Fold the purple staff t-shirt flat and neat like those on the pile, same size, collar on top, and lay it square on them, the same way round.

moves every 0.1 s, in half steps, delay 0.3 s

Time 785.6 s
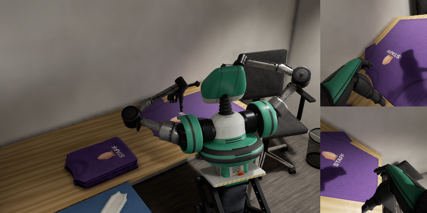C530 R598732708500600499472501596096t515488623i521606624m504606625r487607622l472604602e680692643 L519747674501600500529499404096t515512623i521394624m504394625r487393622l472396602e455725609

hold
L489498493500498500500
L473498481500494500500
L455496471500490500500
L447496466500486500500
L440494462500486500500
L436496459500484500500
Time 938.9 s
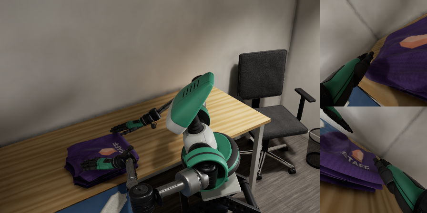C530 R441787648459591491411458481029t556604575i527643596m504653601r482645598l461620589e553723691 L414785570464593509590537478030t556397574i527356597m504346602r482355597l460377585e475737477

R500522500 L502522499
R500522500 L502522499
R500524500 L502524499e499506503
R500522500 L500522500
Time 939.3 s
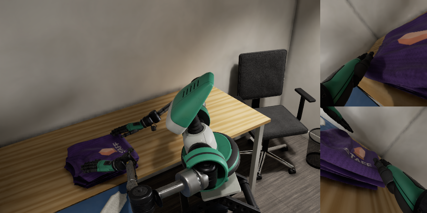C530 R441791648459591491411458481029t556604575i527643596m504653601r482645598l461620589e553725692 L414789570464593509590537478030t556397574i527356597m504346602r482355597l460377585e474739478

R500522500 L500522500
R500520500 L500520500
R500518500 L500518500
R500516500 L500516500
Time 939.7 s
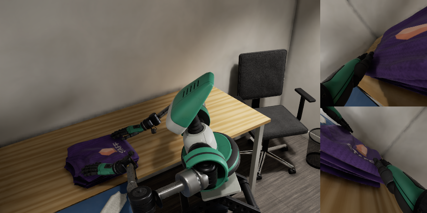C530 R440796648459591491411458481029t556604575i527643596m504653601r482645598l461620589e552729692 L414793570464593509590537478030t556397574i527356597m504346602r482355597l460377585e474741478

R500514500 L500514500
Rl500503496
Rl500504495
Rl499504495
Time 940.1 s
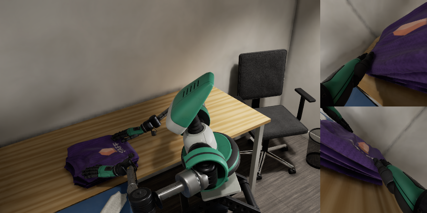C530 R440800648459591491411458481029t556604575i527643596m504653601r482645598l461620589e551732693 L414797570464593509590537478030t556397574i527356597m504346602r482355597l460377585e474743479

Rl499504494 Lm500501501
Rr501500500l499504494
Rl499502497
Rl500501498 Lm500501501
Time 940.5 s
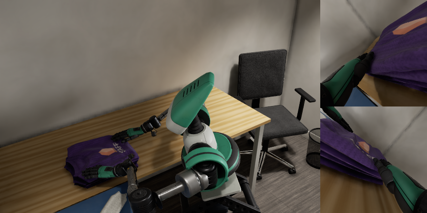C530 R440800648459591491411458481029t556604575i527643596m504653601r482645597l460622586e551732693 L413798570464593509590537478030t556397574i527356597m504346601r483355597l460377585e474744479

hold
R502504499r500499501l500501499 L500502500
R502506499 L500506500
R500506500
R500506500i500500501m501500501l499502497 L501506502
R500506500500500500500 L501504502500500500500
Rm501499502 L500504500i500501500
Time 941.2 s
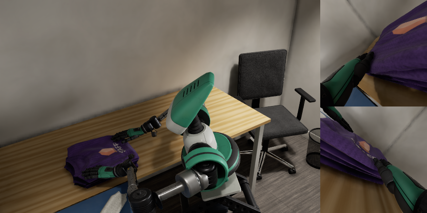C530 R441801648459591491411458481030t556604575i527644596m504654601r483645597l460623585e551733693 L413798570464593509590537478030t556397574i527356597m504346602r483355597l460377585e475744479

Ri499498502r500498502
R500502500m500498502l500501497 Lt500499500
Rm500498502r499498503l500501497
Ri500499502m500498502l500501497 Lm501502502
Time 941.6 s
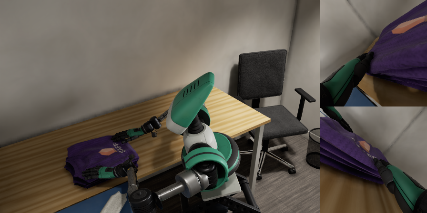C530 R441801648458590491412457481031t556604575i527644596m504654601r483646596l460624584e551734693 L414799570463593509590538479030t555396574i527357597m504346601r482355597l460377585e475745479

Rl499502495
Rl499503494
Ri500499500r500498502l499503494 Li500500501r500501500
R500502500i500500499m501499502l500501498 L500500500
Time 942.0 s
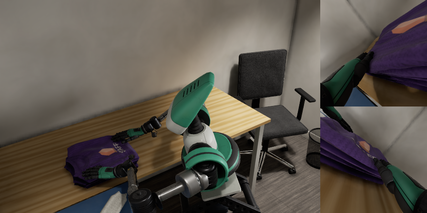C530 R441801648458590491412457481030t556604575i527644596m504654601r482645597l460624585e551734693 L414799570463593509590538478029t555396574i527357596m504347602r483355597l460377585e475745479

R500496500l500499500 L500494500
R500488500i500500499 L500486500i500501502m500501501
R501480502 L500476500
R501474502i500502497l500501499 L500472500i500501500e499480498
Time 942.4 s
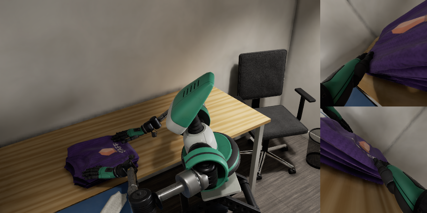C530 R441801648458590491412457481029t556604575i526643598m504654602r482645598l460624584e551734693 L414799570463593509590538478029t555396574i527356596m505347602r483356597l460377585e475745479

R500470500m500501498r500501499l500501499 L500468500i500498498m500499500e499478498
R500468500 L500466500i500499499m500499499r500500501e499480498
R500468500i501503497m499501499l500502498 L500466500e501482497
R500466500 L498466501i500501501r500499500
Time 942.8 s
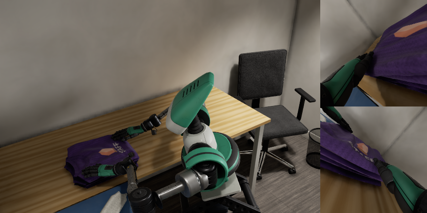C530 R441797648459591491411458481028t556604575i526641600m505653603r482643599l460623586e552731693 L414794569463593509590538478028t555396574i527357598m505348603r483356597l460377585e475743478

R502468499i501503497 L500468500
R502470499i500502497m500501499 L502472499
R500474500m500501498 L499474498i500501500
R497478499 L499478498
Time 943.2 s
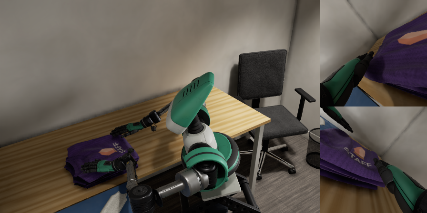C530 R440790648459591491411458481030t556604575i527643597m504654602r482645598l460624585e553726692 L414788570464593509590537478029t555396574i527357598m505347602r483355597l460377585e475739478

R492480498501500497500i500501498 L502484496i500501500
R483476494501502495500i500501498m500501498 L506486494500502500500i501496495
R473472490501502495500i500501498 L509486492500506500500
R469468488502500492500 L510484489500506500500
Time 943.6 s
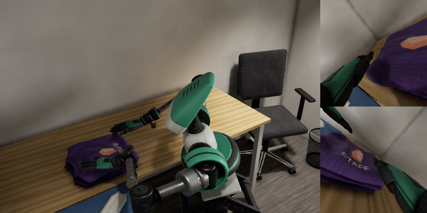C530 R440785648459591491411458481029t556604575i527643598m504652604r482645598l460624585e553722691 L414783569464593509590537478027t555396574i526361602m505347602r483355597l460377585e475737477

R467464487502500492500 L511482487500506500500i500496495
R464460487502502492500 L512482488500508500500
R460456484502502492500 L513482487500508500500
R458456481503500489500m500503497e450494502 L513480487500508500500i500501500e516484476
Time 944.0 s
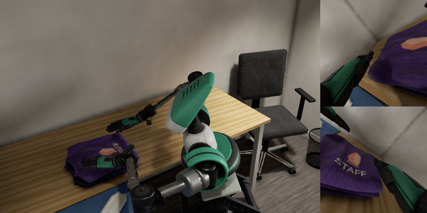C530 R435780646464593493409463481027t556604575i526641600m504651605r482645598l460624585e547716691 L415780568464593510589538475028t555396574i527360601m505347602r483355597l460377585e476735474

R455454480503500489500 L514478485500508500500i500497496e518482475
R455452480503500489500m500503496 L514478485500508500500
R459452482502500492500m500502497 L512480486500508500500
R463458485502500492500m500500499 L511482487499508498500
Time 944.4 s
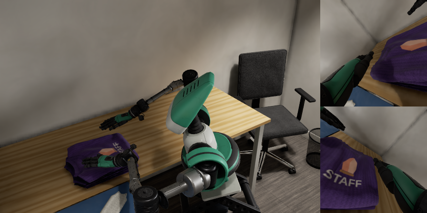C530 R428772643471595494406470482028t556604575i526641600m504652604r482645598l460624585e538714691 L418776565464593512588538470027t555396574i526361602m505347602r483355597l460377585e479733470

R463460489502502492500m500499501e420650503 L512484488499508498500
R462460490502502492500m500499501e400666481 L511482487500506500500i500501500
R459456482502502492500 L513480487500508500500i501497496
R457454479504502491500 L512478486502508499500
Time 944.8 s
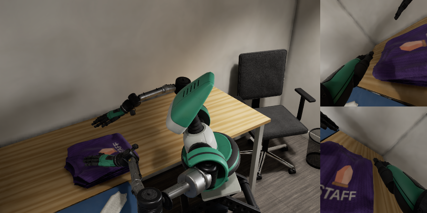C530 R420763640478597496404477481029t556604575i526641600m504654601r482645598l460624585e526726694 L420772562465593514586537465028t555396574i526359600m505347602r483355597l460377585e483731465

R455450480503500489500 L516478484502508499500
R456452482504500488500 L514478485500508500500
R457454484503502489500 L514478485500508500500i500501500
R459456482504502491500 L513480487500508500500i500497497
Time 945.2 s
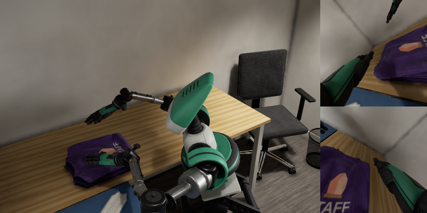C530 R412755637485599497403484483028t556604575i526641600m504653602r482645598l460624585e505752688 L423768560466593516584538461028t555396574i527359601m505347602r483355597l460377585e486729461

R460458484504502491500 L512482486500508500500
R466462486503500493500 L511482487500508500500
R469466488503500493500 L512484488500506500500i500500499
R473470490503500493500 L510486489500506500500i500500499
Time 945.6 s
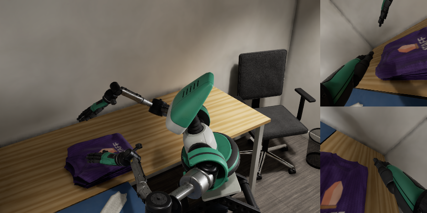C530 R404746633493600498402493483028t556604575i526641600m504653602r482645598l460624585e488752677 L426764557467593518582538456028t555396574i526360601m505347602r483355597l460377585e491728457

R476472491501502495500 L508486493i500500499
R484482493 L503492493i500497496
L502496499500502500500
R500500500500500500500 Le503492498
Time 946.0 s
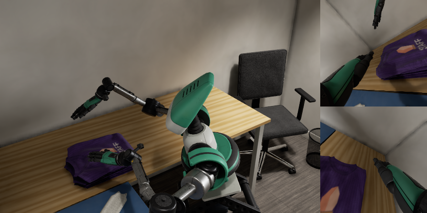C530 R398740631499600500402499483028t556604575i526641600m504653602r482645598l460624585e478746669 L428761555467593519579538452027t555396574i526360601m505347602r483355597l460377585e494727454

hold
hold
hold
hold
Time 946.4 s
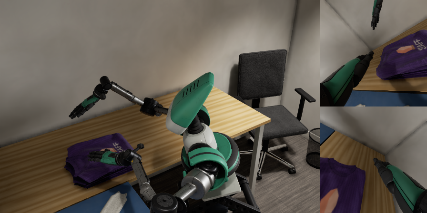C530 R396738630500600500401500483028t556604575i526641600m504653602r482645598l460624585e476744667 L428760554468592520579538452028t555396574i526360601m505347602r483355597l460377585e495726454

hold
Lt509506503i500501500m500502502r500501500
Lt522530519i498511511m499511511r501505505l501501502
Lt516560537i496524519m499522517r502515513l503502504
Lt484584546i496525517m499536519r504529520l507509510
Lt446587532i497521511m500534512l510515514
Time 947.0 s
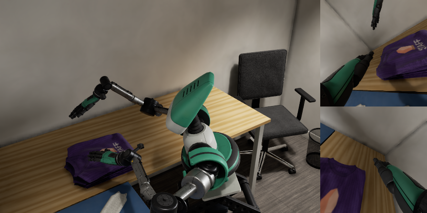C530 R396738630500600500401500483028t556604575i526641600m504653602r482645598l460624585e476744667 L428760554468593520579538452028t557397575i526360602m505347602r483355598l460377585e496726454

Lt445560513i499512505m500523506r502516508
Lt468533500m500510502r501512505
Lt490513497l502504503
Lt494504499
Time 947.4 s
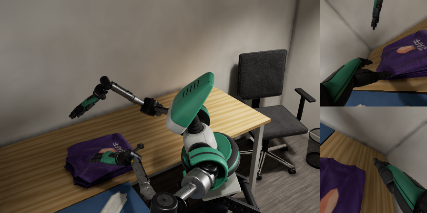C530 R396738630500600500401500483028t556604575i526641600m504653602r482645598l460624585e476744667 L428761554468593520579538452079t553480624i522388622m504383623r486381617l467387596e496726454

Rt501499500i500502497l499501498 Lt494501500
Rt515486508i499495505m500496505r500499501
Rt522458526i497483515m500483514r502492508l501499501
Rt506430542i496472520m500469519r503482514l505493508
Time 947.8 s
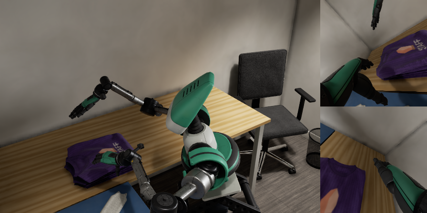C530 R396738630500600500401500483028t556604575i526641600m504653602r482645598l460624585e476744667 L428761554468593520579538452096t520513623i521394624m504393625r487393622l471394601e496726454

Rt466412542i496473516m500464516r504475517l508490510
Rt445423525m500474510r503477513l510485513
Rt454453508m500483504r502484508
Rt477476497r501488505
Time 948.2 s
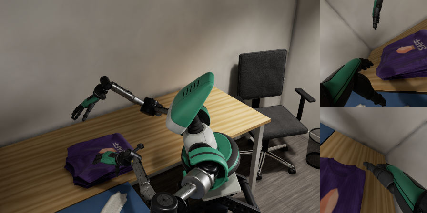C530 R396738630500600500401500483048t577567599i523623615m504636616r484636606l462620589e476744667 L428761554468593520579538452096t515512623i521394624m504393625r487393622l472395602e496726454

Rt490491497m500496500
Rt493500500i500499500r500495502l501499501 Lt500498501i500502501m500501500l500501500
R497500502500498500500t495509501i500494501m500494500r500492501l501496503 L503500501499502498500t500490502i500511502m500507500r500506500l500505503
R490500506500496500500t497515501i500489501m500488500r500488500l501491505 L503502501497504495500t500484501i500516501m500512500r500512500l500508504
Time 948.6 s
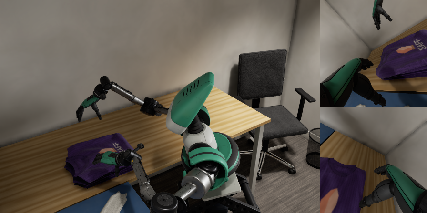C530 R396738630500600500401500483096t522492624i521606624m504607625r487611620l471605602e476744667 L428760554468593520579538452096t515512623i521394624m504393625r487393622l472395602e496726454

R484504508500494500500i500486501m500488500r500489500 L504504502494508494500t500487501m500512500r500511500
R480508510500492500500t499504500i500494500m500489500r500489500l500492504 L504508502491510493500i500503500m500511500r500511500l501507503
R476514510500490500500t500502500i500495500m500495500r500495500l500496502 L507512503490512492500i500501500m500505500r500504500l501506503
R474518511501488502500t500503500i500499500m499500500r500496500l500496501 L507514503492514491500t500502498m500500499r500504500
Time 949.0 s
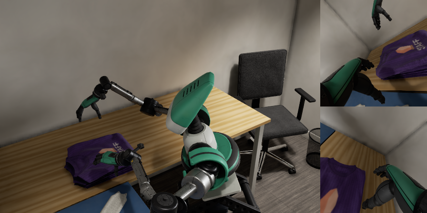C530 R395738631500600500402500482087t516498625i521599625m504600625r487600622l472600605e476744666 L429761554469593519579536450087t515504625i521405626m504400625r487399622l472400604e496725454

R472526512499488503500t500510500i500497500m500501500 L505516504492514491500t500497500i500507500m500503499
R472534512499488503500t499500500i500499500m500499500 L505518504489514490500t500501499i500501500m500502500
R470542513500488500500t500506500i500495500m500496500 L507522503488516488500t500494500i500503500
R469546514500486500500t500496500i500499500m500498500 L508524505488516488500t500501500i500497500
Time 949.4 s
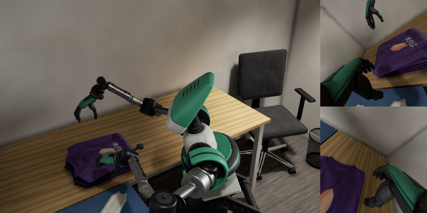C530 R391741633500600500403500475072t515504625i521591625m504591625r487591622l472592608e475744665 L430763555476596516576529442072t515496625i521410625m504409625r487408622l473408608e495724455

R469554514500486500500i500501500 L507526503489516490500t500501500
R469560514501486502500i500502500 L508528505489516490500
R469566514501488502500 L508530505490516487500
R469568514499488503500 L508530505490516487500
